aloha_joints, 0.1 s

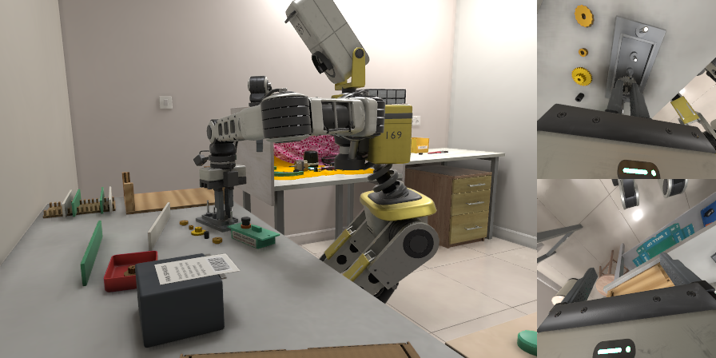R joints 100 52 -76 130 -71 103 -99, 309 -171 915, 0 0 -100, 0 100 0, 110. L joints 92 52 -98 115 -92 84 13, 397 197 777, 1 0 -100, -77 -63 -1, 14. Torso joints 261. Base. Camera 284 1124 1022, 0 -99 -17, -100 0 -2
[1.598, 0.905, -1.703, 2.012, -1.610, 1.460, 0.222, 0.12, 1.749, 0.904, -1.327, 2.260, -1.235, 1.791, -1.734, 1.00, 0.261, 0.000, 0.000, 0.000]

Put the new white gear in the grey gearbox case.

[1.592, 0.904, -1.706, 2.010, -1.616, 1.456, 0.223, 0.08, 1.748, 0.904, -1.327, 2.260, -1.236, 1.790, -1.735, 1.00, 0.261, 0.000, 0.000, 0.000]
